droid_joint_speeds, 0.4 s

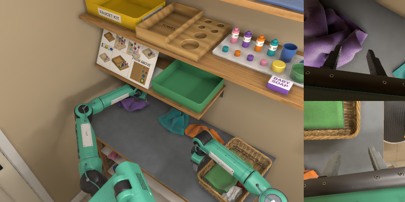R joints 119 31 -98 110 -65 89 -13, 485 -83 187, 0 -1 -100, -100 -1 0, 59. L joints 109 55 -115 70 -87 65 -149, 747 528 77, 36 9 -93, 27 -96 1, 56. Torso joints 491. Base. Camera -182 -349 1362, 54 45 -71, 62 -79 -4

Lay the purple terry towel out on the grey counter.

[0.00, 0.00, 0.00, 0.00, 0.00, 0.00, 0.00, 0.46, -0.01, -0.07, -0.03, -0.11, 0.06, -0.02, -0.05, 0.49, 0.000, 0.000, 0.000, 0.000]
